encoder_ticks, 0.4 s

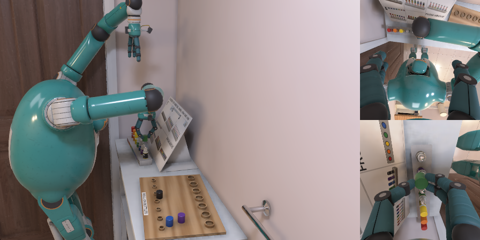R joints 101 37 -80 100 -78 84 83, 385 -5 132, -7 0 -100, -100 0 7, 16, tips 0 -16 144, 12 17 146, -12 17 146. L joints 148 37 -84 62 -42 114 -24, 340 -4 529, 0 0 -100, 0 -100 0, 126, tips 0 75 145, 12 -74 147, -12 -74 147. Torso joints 486. Base. Camera 30 -1487 723, 32 89 -32, 94 -33 3
3192,2469,1137,3190,1157,3003,2991,16,0,-16,144,12,17,146,-12,17,146,3731,2465,1092,2749,1571,3344,1776,126,0,75,145,12,-74,147,-12,-74,147,486,0,0,2048

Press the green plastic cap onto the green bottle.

3232,2288,1128,3027,1165,2994,3011,2,0,3,135,12,1,140,-12,2,140,3727,2463,1091,2747,1571,3342,1774,126,0,75,145,12,-74,147,-12,-74,147,487,0,0,2048
